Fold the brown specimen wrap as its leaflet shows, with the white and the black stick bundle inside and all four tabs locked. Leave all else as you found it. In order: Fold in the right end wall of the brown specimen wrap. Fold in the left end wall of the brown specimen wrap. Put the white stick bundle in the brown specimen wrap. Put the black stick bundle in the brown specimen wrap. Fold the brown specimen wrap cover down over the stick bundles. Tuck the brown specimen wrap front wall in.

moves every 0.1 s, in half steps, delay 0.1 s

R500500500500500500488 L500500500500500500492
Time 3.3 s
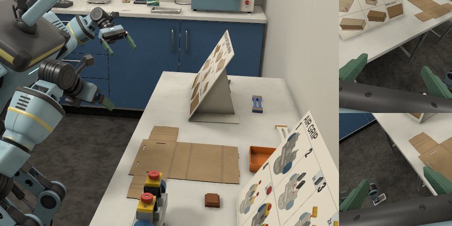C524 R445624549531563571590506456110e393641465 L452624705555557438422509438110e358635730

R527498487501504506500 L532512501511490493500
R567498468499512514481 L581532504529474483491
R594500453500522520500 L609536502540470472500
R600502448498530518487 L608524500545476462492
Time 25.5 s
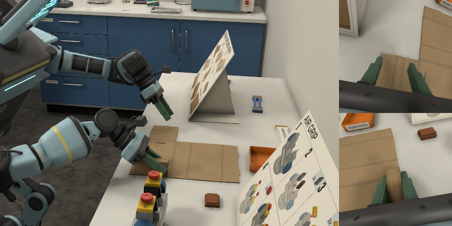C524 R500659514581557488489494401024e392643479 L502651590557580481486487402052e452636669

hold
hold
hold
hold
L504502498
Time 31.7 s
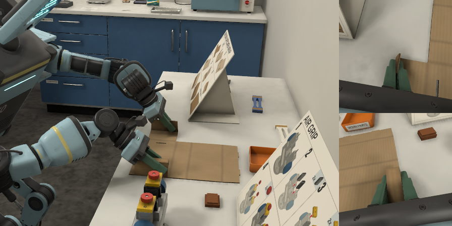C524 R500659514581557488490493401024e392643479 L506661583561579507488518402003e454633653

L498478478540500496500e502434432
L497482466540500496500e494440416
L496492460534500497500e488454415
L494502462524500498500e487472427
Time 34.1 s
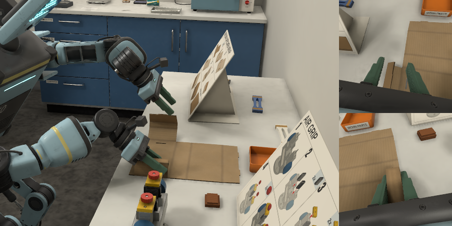C524 R500659513581557488490493401024e392643479 L505634570568573508488522403046e453605636

L519506575454502480500
L511508549473500488500
L503504514492500497503
hold
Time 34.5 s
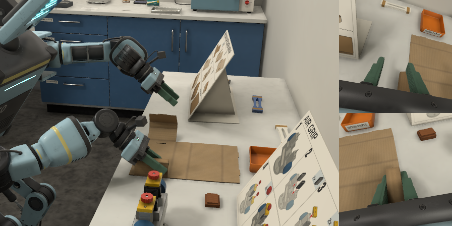C524 R500659513581557488490493401024e391643479 L507634583576564489488497401047e455612663

hold
hold
L502502500
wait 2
L507520515487498491500
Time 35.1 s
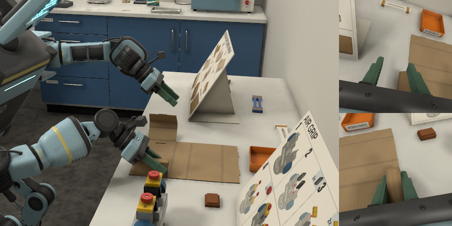C524 R500659513581557488490493401024e392643479 L507635582576564489488497401049e455613664

L511538527476498484500
L508548519475500490500
L501546494476500498509
L497536470482500502500
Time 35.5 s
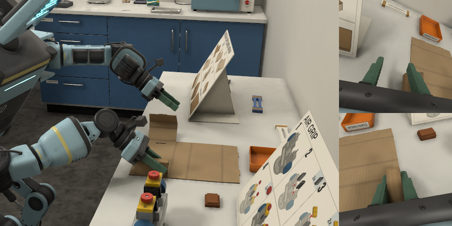C524 R500659513581557488490493401024e392643479 L509642586580556480488482402049e453620672

L496522458488500501512e504512476
L498514452488500501500
L498516454486500501506
L496524460488500501500
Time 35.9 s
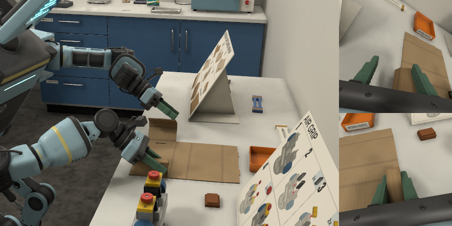C524 R500659513581557488490493401024e392643479 L508647577580555474489471405073e454624668

L497530464494500501495
L497534470
L498536476504500500483
L500534480506500499500
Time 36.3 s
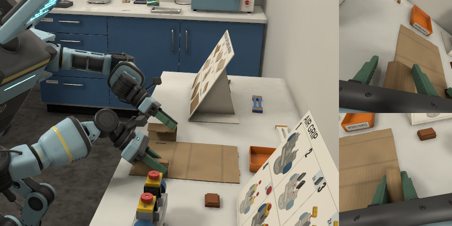C524 R500659513581557488490493401024e392643479 L507652570579554472489467406069e454629662

L500530480510500499488
L500524484516500499500
L499518484520502498490
L500514482524500498500e503482464
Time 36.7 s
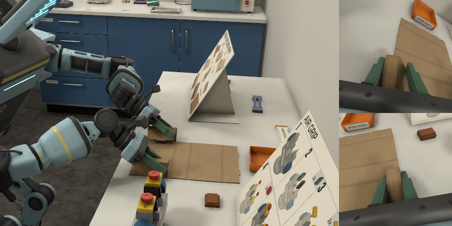C524 R500659513581557487490493401024e392643479 L506658566580555477489476404038e454631656

L500508484528500497495
L500510484528500497500
L503512488526500498497
L503510492516500499500
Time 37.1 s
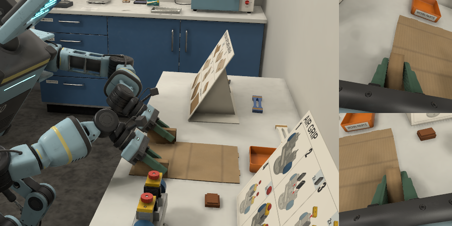C524 R500659513581557487489493401024e392643479 L505659563581557488488496401029e454627648

L503510494506500497500
R502516498500500500500
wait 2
L504510498
L504510502
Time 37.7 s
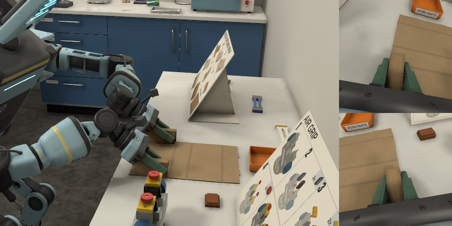C524 R500659513581557487489493401024e392643479 L505659563581558491488500401028e454626644

L504510504
L505510506
L505510508
L505510510
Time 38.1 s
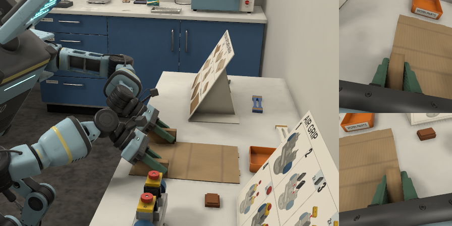C524 R500659513581557487489493401024e392643479 L505659563581558490487500401029e454626645

L505510512
L505512514
L505512514
L507512511
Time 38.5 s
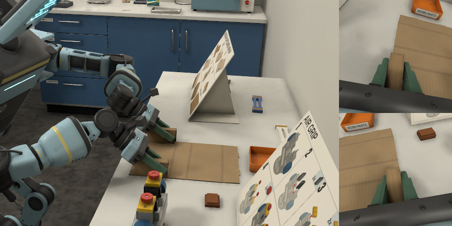C524 R500659513581557487489493401024e392643479 L505659564581558489487499401028e454626647

L507512505508498497500
L506514501510498497500
L504514498512498497500
L503514494512498497500
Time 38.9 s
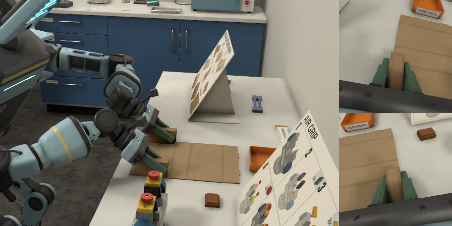C524 R500659513581557487489493401024e392643479 L505659564581557491487503401028e454626646

hold
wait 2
R502512498 L506508497
R502508496 L504506496502498498500
R503506486500498500500 L500504484502496498500
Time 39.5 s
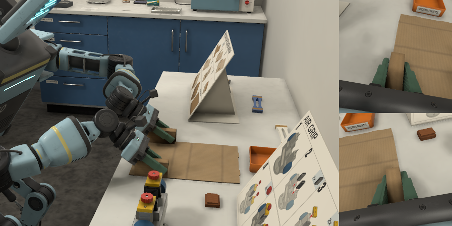C524 R500659513581557487489493401024e392643479 L505660564581558494487507401028e454625644

R503506470500494500500 L495504470500494498500
R502506454500490500500 L488504455500490496500e490492441
R501506444500490500500 L485504445502488496500e485478425
R501506450500490500500 L485504451502490498500e484484433
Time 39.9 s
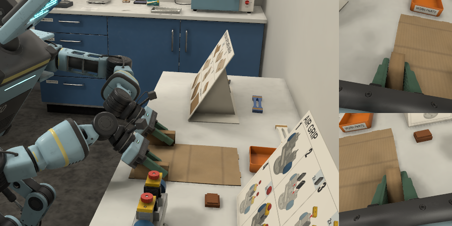C524 R501659508581557490493493400024e389642476 L504659558582558497491507401028e453624637

R501506464500492500500 L491506465500492498500e486496453
R500506482 L496506482
hold
hold
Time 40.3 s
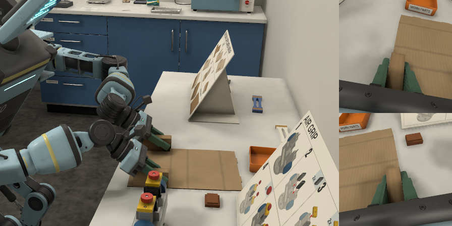C524 R500659500582557494498494400024e386641472 L501659551582557501497507400028e450622627

R502506498500498500518 L502506498502498500515
hold
L502506498500500498500
hold
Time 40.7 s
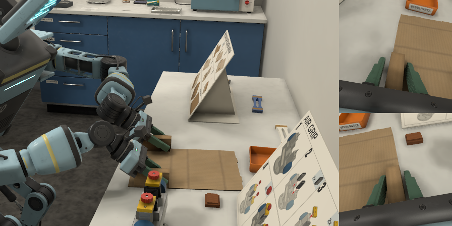C524 R500660500582558495498493400035e385641472 L501659550582558502497508400042e450622626

R502500498 L502502500
R502486498 L502488502
R500468498504500502500 L500468502496498500500
R494446499509502513500 L494444503491498515500
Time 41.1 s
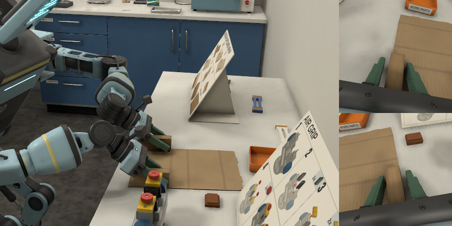C524 R501659500581558495498493400042e385640472 L501659550582558502497507400043e450621626

R482434500513502529500 L482432502489500529500
R454436506513498535500 L456438498489500535500
R434452508511498533500 L435452496491500533500
R450472505506500522500 L451472497494500521500
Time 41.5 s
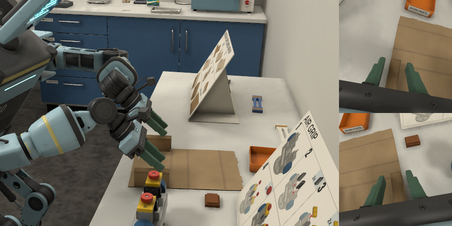C524 R496646500570571500498501400042e389631472 L497646551570571498497500400043e451615628

hold
R500502500 L502502500500500502500
L502502500
hold
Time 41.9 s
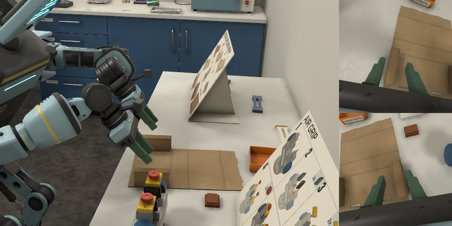C524 R490643500563578502498504400042e388628471 L490642550563577496497497400043e451613629

hold
L500500502
R500500500
hold
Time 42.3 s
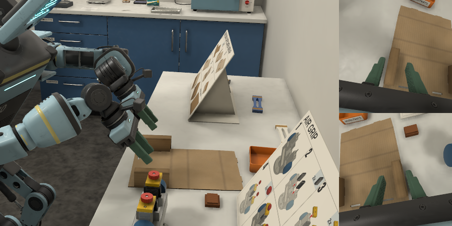C524 R489643500563578502498504400042e388628471 L490642550563577496497497400043e451613629

L498500500
hold
hold
R472482462494480501505 L487492533502518502504
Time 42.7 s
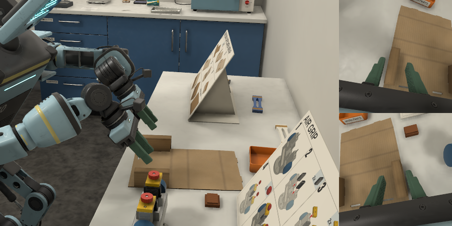C524 R489642500563578502498504400042e388628471 L490642550563577496497497400043e451613629

R445464423488462499511 L470484567503538506509
R431452406488456499500 L462478586500548504500
R431454412490456503505 L458476588500552504504
R434452414494458503500 L456476592502554504500
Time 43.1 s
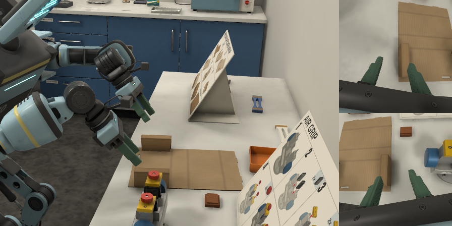C524 R480636487562578510520497402053e377625463 L485639562559578482474498404052e455614647

R432450414498458500500 L453476597502554504505
R428450414502456500500 L449476599501554506500
R428452416504456500500 L447474599501552508500e460500630
R430454420506458503500 L447474601499550506500e447500625
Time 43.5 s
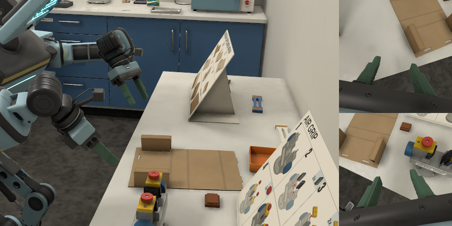C524 R465626468555579528551495414058e367620457 L475634583546580461438498421061e452615677

R435458432507462505503 L445472598496546500500e437504620
R458474462504476504500 L441478594495540492500e425506620
R487492489 L439486582495532486500
L460494548497518490500
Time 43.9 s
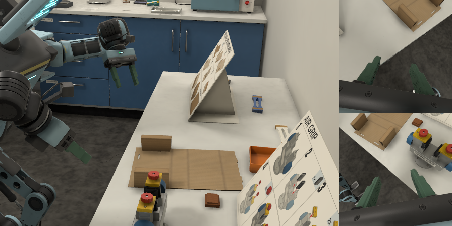C524 R451617454544578545571500430061e367614457 L463628605531579447416497447061e438616704

R502502500 L485498515
L500500500500502500500
hold
hold
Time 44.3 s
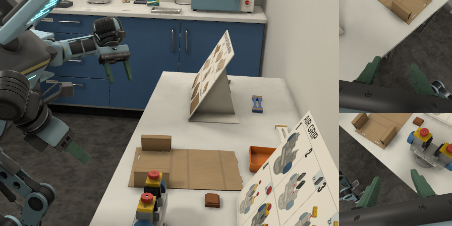C524 R451617454543578544571500430061e367614457 L458627611530577443411501454061e432616712

hold
hold
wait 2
B502500503
B508500511
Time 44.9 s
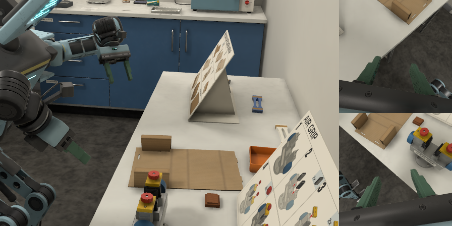C524 R451617454543579544571500430061e367614457 L458627611530577443411501454061e432616712

B517500523
B526500535
B533500547
L502502500 B539501556
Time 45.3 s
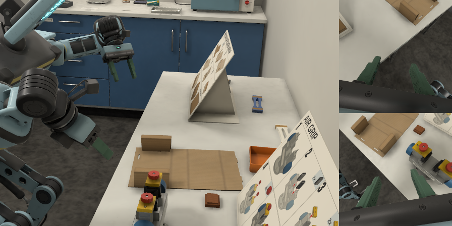C524 R467617460541578547576500435061e383614458 L463627617534576445415501448061e430616717

B545501563
B550502569
B553502574
B553502576
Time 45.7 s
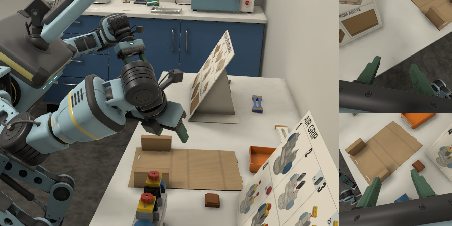C524 R510617483531578554587500450061e428614465 L476627637544577453426501433061e425616729

B553503575
B551503572
B549502569
B545501564
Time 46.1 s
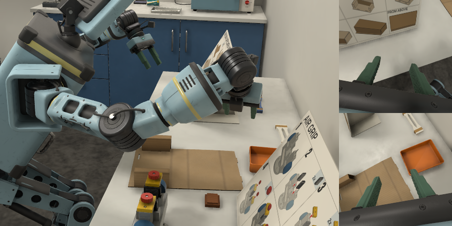C524 R555617522517579559596500471061e479614486 L487627664553577464443501418061e417616742

B539501555
B531501545
B524500535
B516500524
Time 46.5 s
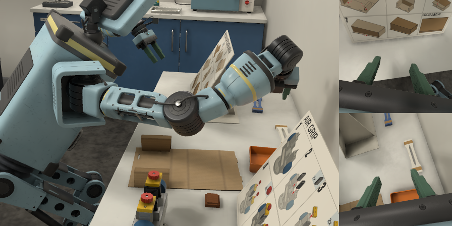C524 R583617558507579561599500489061e514614509 L491628686559577474458501409061e408616750

B508500511
hold
hold
hold
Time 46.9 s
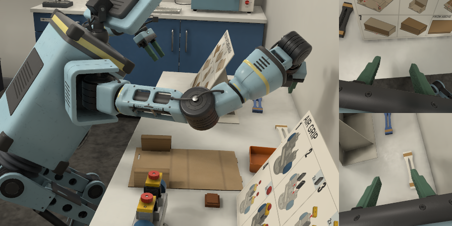C524 R588617568504579562600500493061e522614516 L491627692560577476462501407061e405616752

hold
hold
hold
R516532504
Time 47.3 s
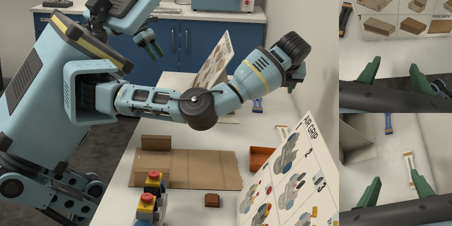C524 R588617568504579562600500493061e522614516 L491627692560577476462501407061e405616752

R535564511
R545578514
R543574514
R542574514500502498500
